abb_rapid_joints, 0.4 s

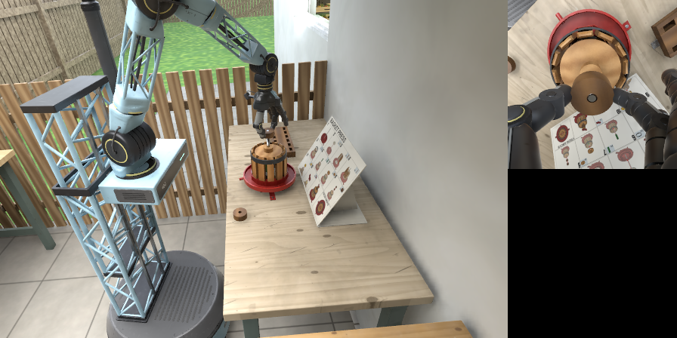R joints 15 21 54 119 -22 48 -9, 520 276 262, 2 3 -100, 50 87 3, 46, tips 0 -36 176, 30 95 177, 0 33 178, -30 98 175. Torso joints 508. Base. Camera 641 -891 829, -14 83 -54, 99 12 -6
MoveAbsJ [14.8,21.4,53.7,119.0,-22.1,48.4,-8.8], vmax, fine, tool0;
g_MoveTo 46.3;
Set_thumb [0.0,-36.4,175.5];
Set_index [30.3,94.6,176.6];
Set_middle [0.0,33.2,177.7];
Set_ring [-30.3,97.9,175.4];
Set_torso [507.7];
Set_base [0.0,0.0,0.0];

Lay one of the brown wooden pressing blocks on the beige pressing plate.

MoveAbsJ [10.8,25.2,49.4,121.5,-27.2,42.8,-4.4], vmax, fine, tool0;
g_MoveTo 31.6;
Set_thumb [0.0,-21.7,171.7];
Set_index [30.3,94.5,176.7];
Set_middle [0.0,10.6,170.8];
Set_ring [-30.3,98.0,175.4];
Set_base [0.0,-0.1,0.0];
